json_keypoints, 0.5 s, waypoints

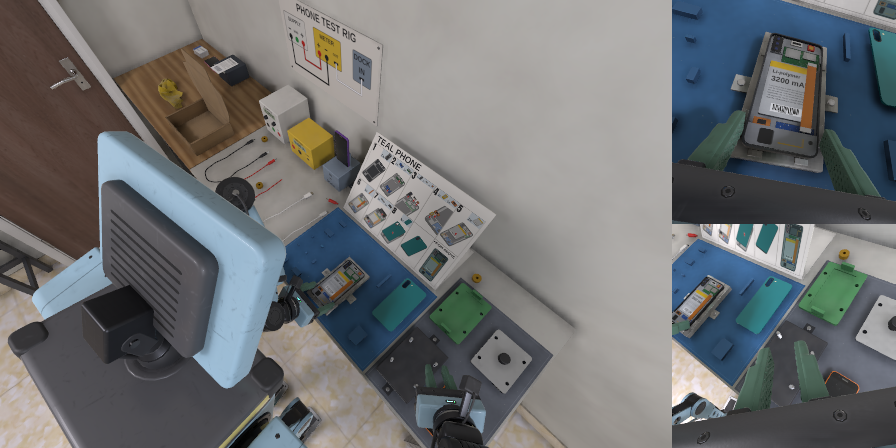R 370 -370 208, 58 40 -71, 57 -82 0, 22. L 378 -18 37, 74 -13 -66, -16 -99 1, 76. Base. Camera 191 -296 945, 38 37 -85, 64 -77 -5
{"right": {"points": [300.1, -418.3, 293.0, 357.7, -352.6, 208.1, 382.0, -387.4, 208.2]}, "left": {"points": [289.5, -2.6, 116.2, 370.6, -65.3, 37.5, 386.3, 29.0, 36.7]}, "base": [0.0, 0.0, 0.000]}

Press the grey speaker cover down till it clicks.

{"right": {"points": [300.1, -418.3, 293.1, 357.7, -352.6, 208.2, 381.9, -387.5, 208.2]}, "left": {"points": [286.6, -2.3, 130.5, 367.0, -69.0, 51.9, 384.0, 33.1, 50.9]}, "base": [-0.2, -0.1, 0.000]}
